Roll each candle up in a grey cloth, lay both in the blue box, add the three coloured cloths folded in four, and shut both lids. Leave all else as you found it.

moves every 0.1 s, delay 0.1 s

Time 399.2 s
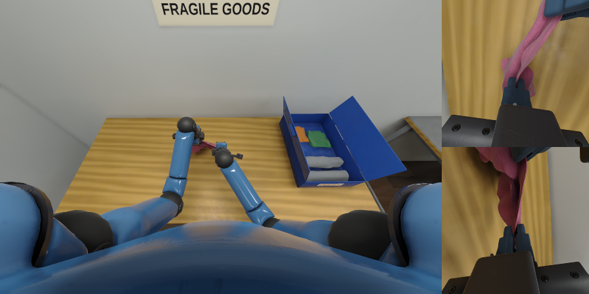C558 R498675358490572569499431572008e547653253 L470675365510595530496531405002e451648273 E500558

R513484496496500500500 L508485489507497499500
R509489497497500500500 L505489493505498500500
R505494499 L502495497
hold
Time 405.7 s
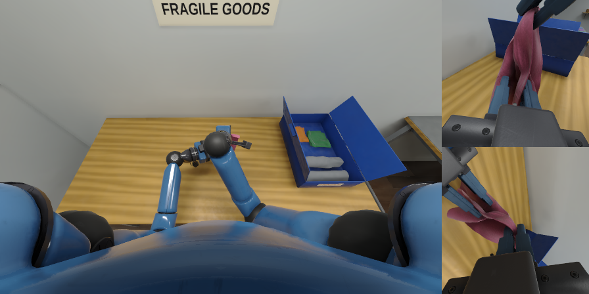C558 R507632346517572567499432573008e533648266 L502655346590516540539511408022e446653243 E500558

hold
hold
hold
hold
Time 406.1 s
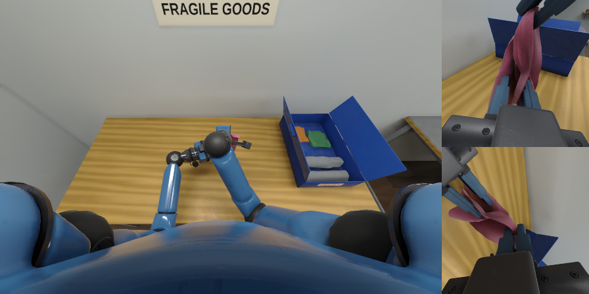C558 R507632346517572567499432573008e533648266 L502655346590516540539511408022e446653243 E500558

hold
hold
hold
hold
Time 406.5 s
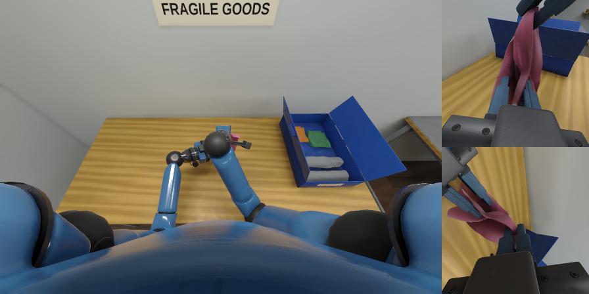C558 R507632346517572567499432573008e533648266 L502655346590516540539511408022e446653243 E500558

hold
hold
hold
hold
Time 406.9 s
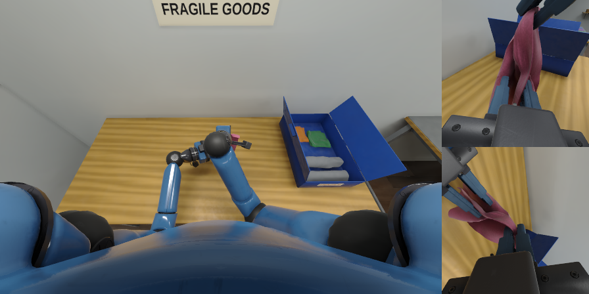C558 R507632346517572567499432573008e533648266 L502655346590516540539511408022e446653243 E500558

hold
hold
hold
hold
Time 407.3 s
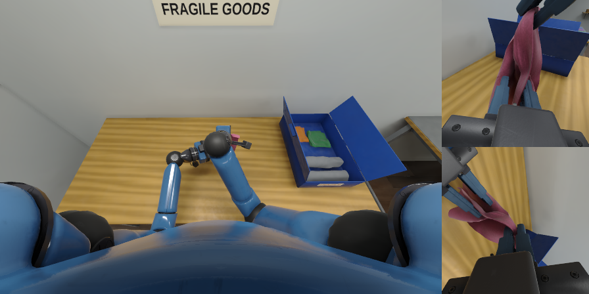C558 R507632346517572567499432573008e533648266 L502655346590516540539511408022e446653243 E500558

hold
hold
hold
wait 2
L497500498
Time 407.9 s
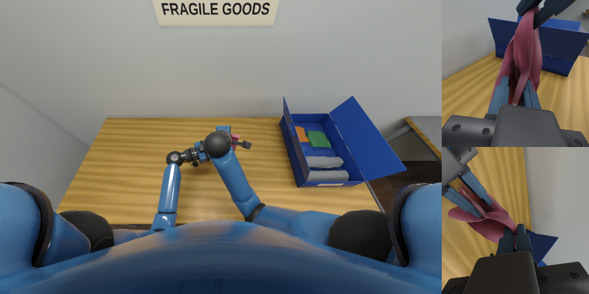C558 R507632346517572567499432573008e533648266 L502655346590516540539511408022e446653243 E500558

L494500497
L493502497
L494504498500500500493
L495506499
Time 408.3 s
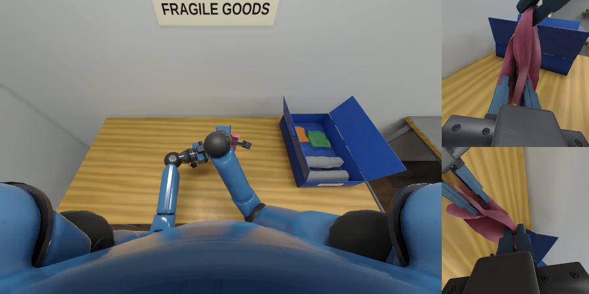C558 R507632346517572567499432573008e533648266 L499656345590516540539511408022e446653242 E500558

L497506500
L499504500
hold
hold
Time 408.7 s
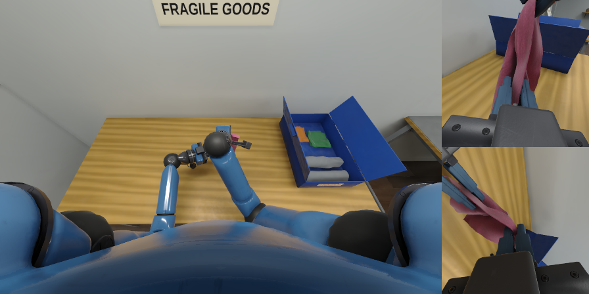C558 R507632346517572567499432573008e533648266 L498658345590516540539511409015e446653241 E500558

hold
hold
hold
hold
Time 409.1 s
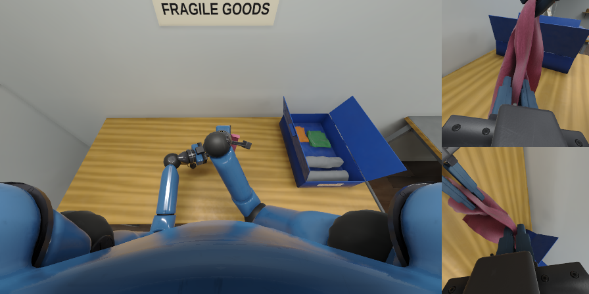C558 R507632346517572567499432573008e533648266 L498658345590516540539511409015e446653241 E500558

hold
hold
hold
hold
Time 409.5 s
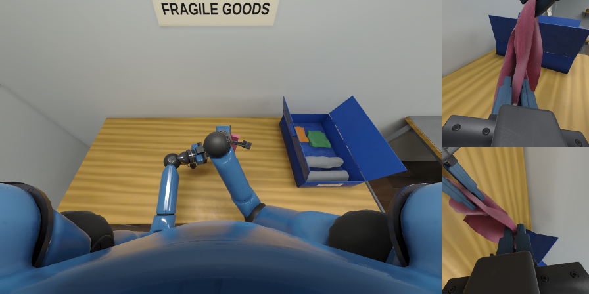C558 R507632346517572567499432573008e533648266 L498658345590516540539511409015e446653241 E500558

hold
hold
hold
hold
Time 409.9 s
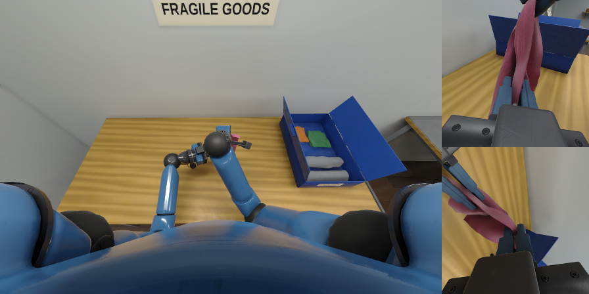C558 R507632346517572567499432573008e533648266 L498658345590516540539511409015e446653241 E500558

hold
hold
hold
hold
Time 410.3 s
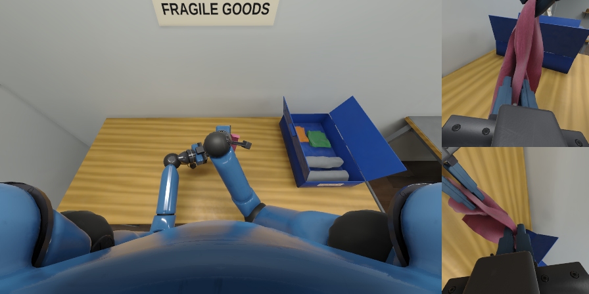C558 R507632346517572567499432573008e533648266 L498658345590516540539511409015e446653241 E500558

hold
hold
hold
hold
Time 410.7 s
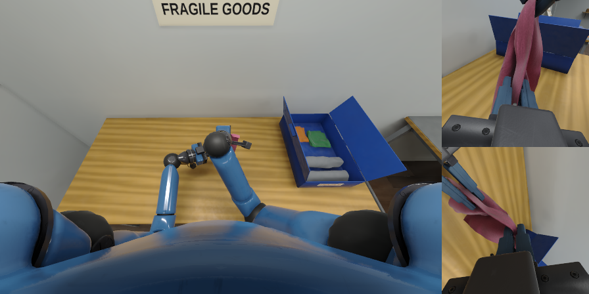C558 R507632346517572567499432573008e533648266 L498658345590516540539511409015e446653241 E500558

hold
L497499498
L495499497
L495499497
L496499498
hold
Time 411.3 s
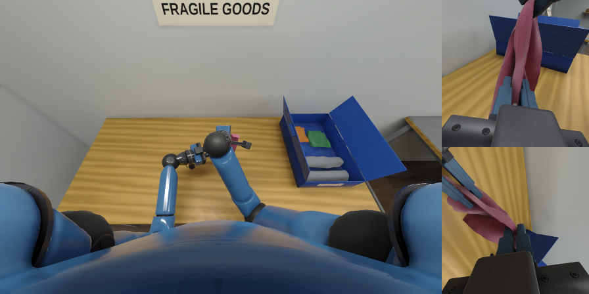C558 R507632346517572567499432573008e533648266 L497658344590516540539511408015e446653241 E500558

L499500500
L500500500500500500492
L500500500500500500492
L500500500500500500492
hold
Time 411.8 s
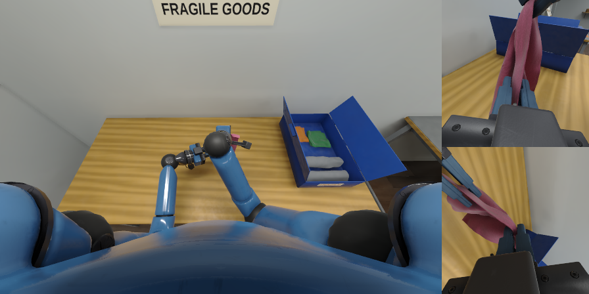C558 R507632346517572567499432573008e533648266 L496658344590516540539511409015e446653240 E500558

hold
hold
hold
hold
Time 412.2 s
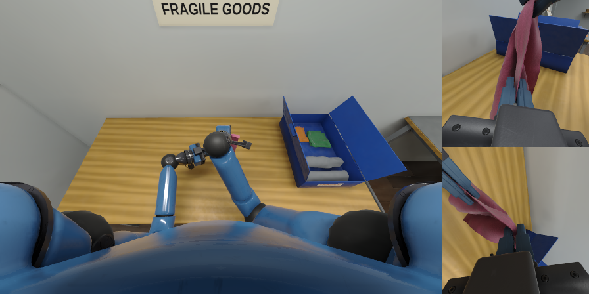C558 R507632346517572567499432573008e533648266 L496658344590516540539511409007e446653240 E500558

hold
hold
hold
hold
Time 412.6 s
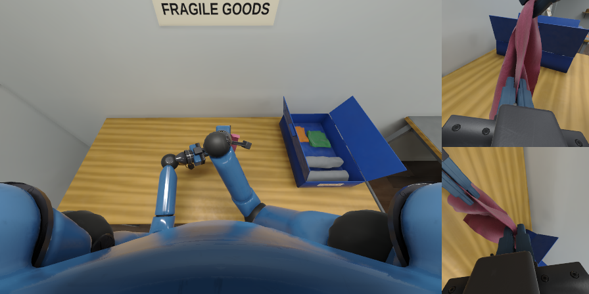C558 R507632346517572567499432573008e533648266 L496658344590516540539511409007e446653240 E500558

hold
hold
hold
hold
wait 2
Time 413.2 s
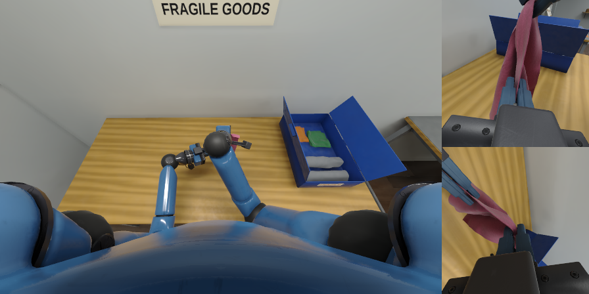C558 R507632346517572567499432573008e533648266 L496658344590516540539511409007e446653240 E500558

hold
hold
hold
hold
hold
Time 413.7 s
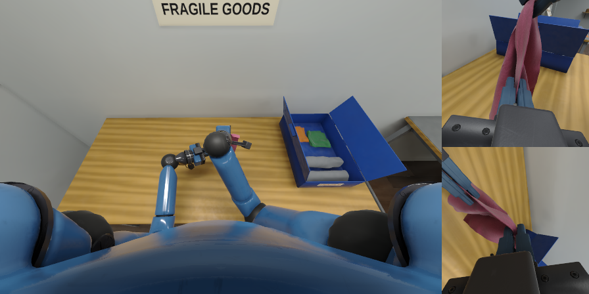C558 R507632346517572567499432573008e533648266 L496658344590516540539511409007e446653240 E500558

hold
hold
hold
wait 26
R501500501 L498498501501500504500
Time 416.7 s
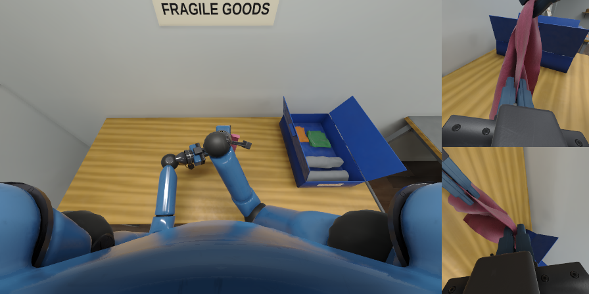C558 R507632346517572567499432573008e533648266 L496658344590516540539511409007e446653240 E500558

R502500501499500500500 L496497502502499508500
R504500501 L494496504503499512500
R505501502499499501500 L493496504504499515500
R505501502 L492494505505499516500
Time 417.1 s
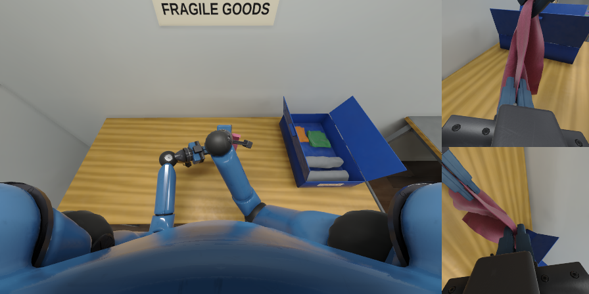C558 R508632346517573567499432574008e534648266 L494656345587527542538519409007e446653241 E500558

R505501502 L492494505505499516500
R505502501499499501500 L492494505504498516500
R505503502 L492494505504498517500
R505504502 L492493504504499517500
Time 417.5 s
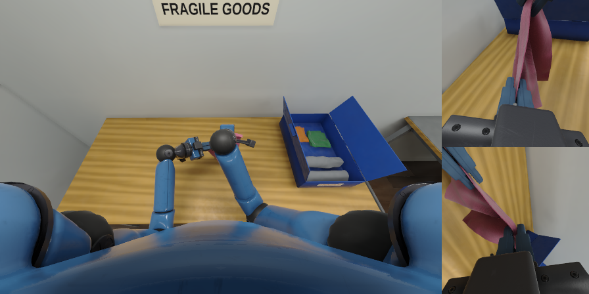C558 R510633347515574566499433575008e535649266 L490654347577544546533534412007e446653244 E500558

R505505502499499501500 L493492504505499516500
R506505502 L493492504505498516500
R506505502499499501500 L494493504504498517500
R505505503 L494492504504499517500
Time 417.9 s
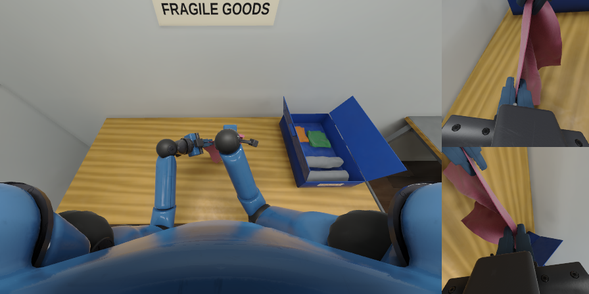C558 R512635348513575565499434575008e537649265 L487651349563559551525547416007e446653248 E500558

R505505503500499501500 L495491504504499516500
R505505503499499501500 L496490504504498516500
R505505503 L497490504505498516500
R504506502 L497490504505499516500
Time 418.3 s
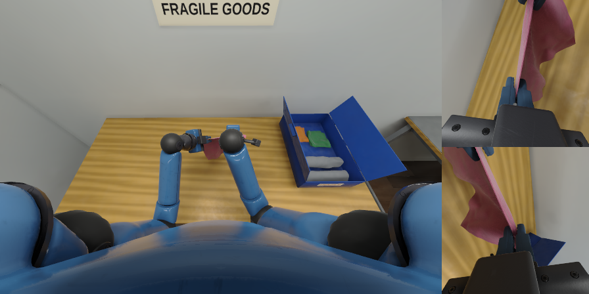C558 R515637350511576565499435576008e539650265 L485647351545569557514557419007e447653253 E500558

R505505502499500501500 L498490504504499516500
R504503502 L498491502503499513500
R502502502 L498493502502499509500
R501502501
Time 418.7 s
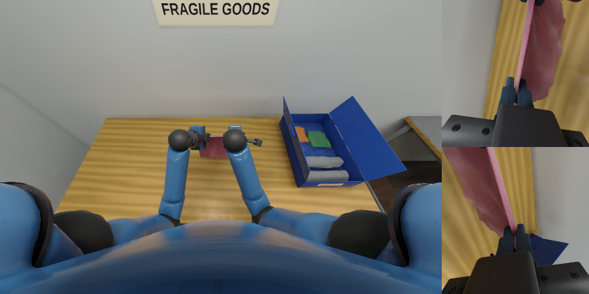C558 R516639351510576564500436577008e540650264 L484643352529574561502564423007e450652258 E500558

hold
hold
hold
hold
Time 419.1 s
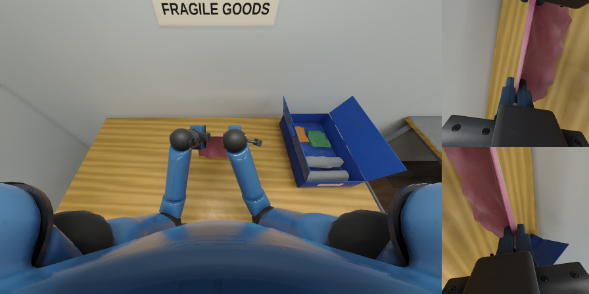C558 R516640351510576564500436577008e541650264 L484642353527574562501564423007e451652259 E500558

hold
hold
hold
hold
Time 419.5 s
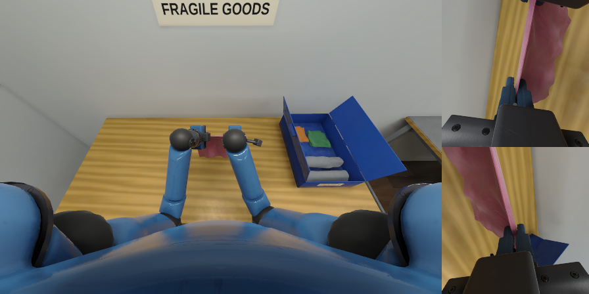C558 R516640351510576564500436577008e541650264 L484642353527574562501564423007e451652259 E500558

hold
hold
hold
hold
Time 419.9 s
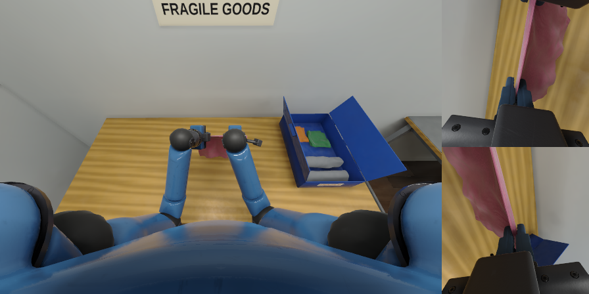C558 R516640351510576564500436577008e541650264 L484642353527574562501564423007e451652259 E500558

hold
hold
hold
hold
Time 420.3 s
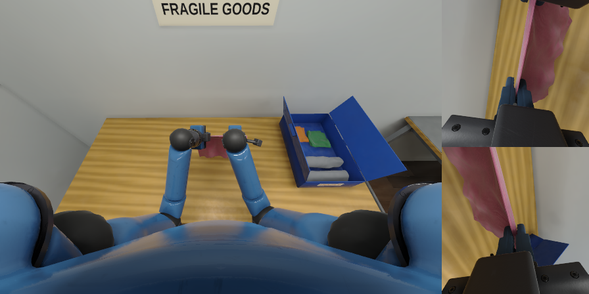C558 R516640351510576564500436577008e541650264 L484642353527574562501564423007e451652259 E500558

hold
hold
hold
hold
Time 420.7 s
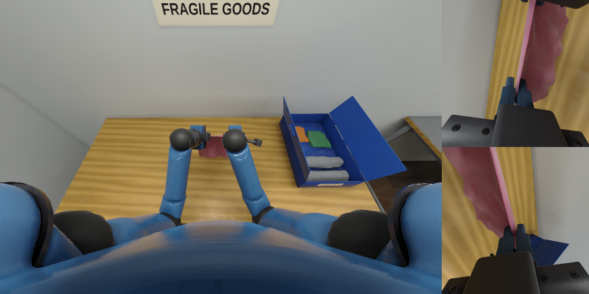C558 R516640351510576564500436577008e541650264 L484642353527574562501564423007e451652259 E500558

hold
hold
hold
hold
R502503495 L499504495500500500500
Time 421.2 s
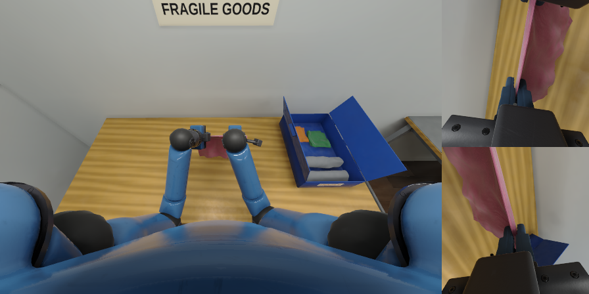C558 R516640351510576564500436577008e541650264 L484642353527574562501564423007e451652259 E500558

R502508490499500500500 L499509490
R502512485498500499500 L499513485499500500500
R502515483498500499500 L499516483498500500500
R502517489498500500500 L499517490497499500500
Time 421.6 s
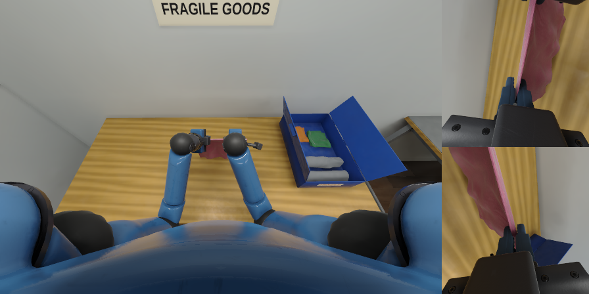C558 R516643347510577563499437578008e543651260 L484646349527574561500563423007e449653254 E500558

R502517500497500500500 L499518500497499500500
R502517511496500499500 L499518510496500500500
R501516518496500499500 L498517517496500499500
R501515521496501500500 L498515521496500499500
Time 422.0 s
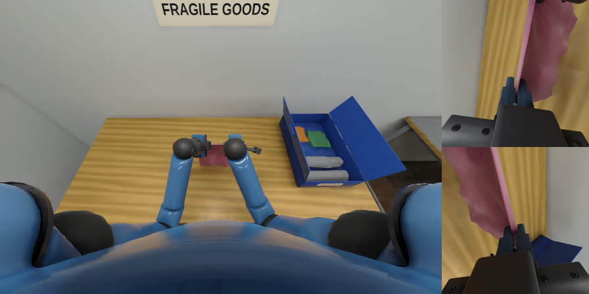C558 R516650347510580559499440580008e545652258 L484653348526577558500560420007e449653252 E500558

R502514522496501500500 L499514521496500500500
R502513521496500500500 L499514520496500500500
R501515519496500500500 L498515519496500500500
R501516519496500499500 L498517519496500500500
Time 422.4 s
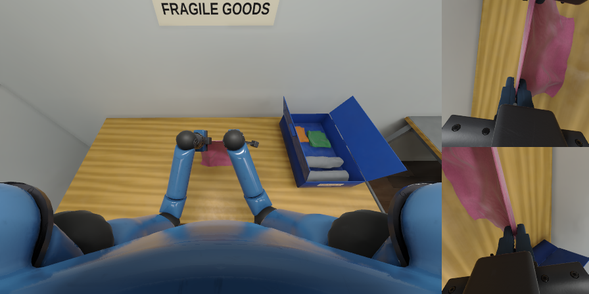C558 R516657356509583554499446584008e543650264 L484660357527580553500555417007e450652259 E500558

R501517519496500499500 L498518518495500499500
R501517519496501500500 L498518518495499499500
R501517518496501500500 L499518518496499500500
R502517518496500499500 L499517518496500500500
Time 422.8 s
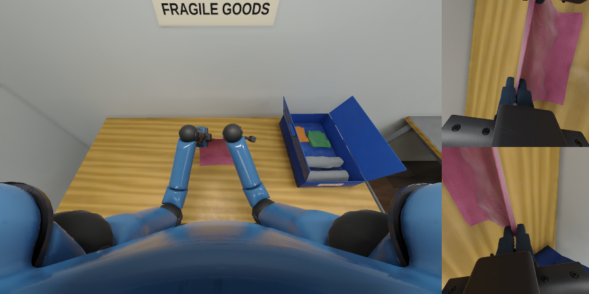C558 R516664364510587549499451587008e541649270 L484667365527584547501549413007e451650266 E500558

R502517518495500499500 L499517517495500499500
R501518518495500500500 L498518517495500499500
R501518517496500500500 L498518517495500500500
R501517515497500500500 L498518515
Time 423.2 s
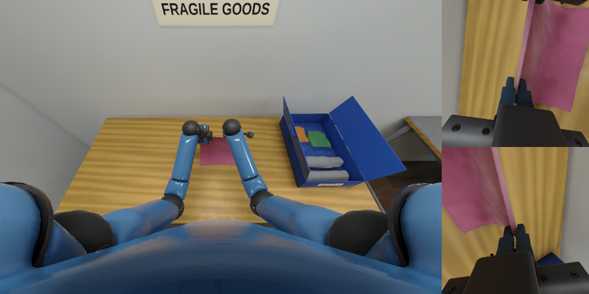C558 R516672372510590542499457590008e539646277 L484675373527587542500543410007e452648274 E500558

R501517510 L499517510
R501516499504500499500 L499517499504499499500
R501515489509500499500 L499515490508499499500
R501515483511500500500 L498515484510500500500
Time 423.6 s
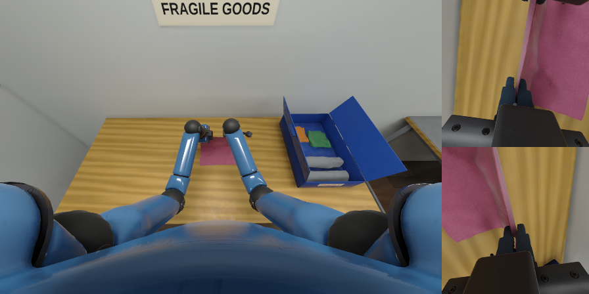C558 R516679375510590542499458591008e539645278 L484683376527587541501543409007e453647275 E500558

R502514482511501500500 L499514483511500500500
R501515482511500500500 L499515483511500499500
R501515483510500499500 L499515484510500499500
R501512487508500499500 L499512487508499500500
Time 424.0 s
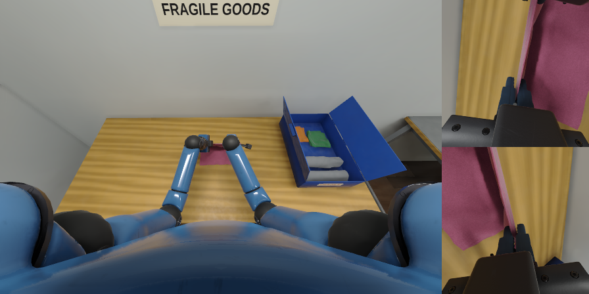C558 R516686369509582556499444583008e544651265 L484689371527580554500556417007e450651262 E500558

R501507491506500500500 L498507491506499500500
R501504495 L499504495
L499502498501500499500
hold
